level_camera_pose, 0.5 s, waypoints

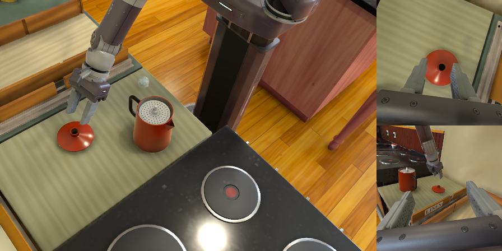R -164 648 1034, -3 7 -100, -94 -33 0, 94. L -185 807 567, -32 84 -43, -80 0 60, 44. Base. Camera 930, 12 81 57, 99 -15 0
R459662508497507400406467500094 L454702392468584457420500560044 B500500500

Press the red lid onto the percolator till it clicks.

L448708391467584457420499560044
